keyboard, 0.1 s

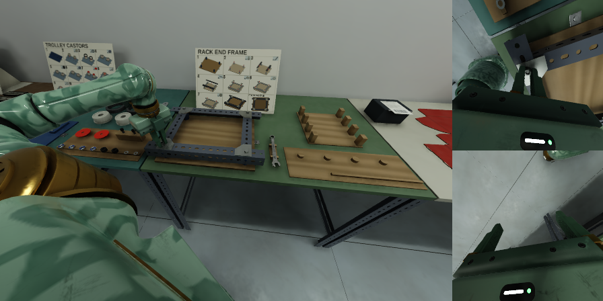R 485 235 -227, 1 100 0, -74 1 67, 110. L -232 365 398, 0 100 0, 65 0 76, 12. Base. Head 42 46. Camera 442, 0 72 70, 100 0 0

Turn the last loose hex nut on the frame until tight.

L> e12 x3
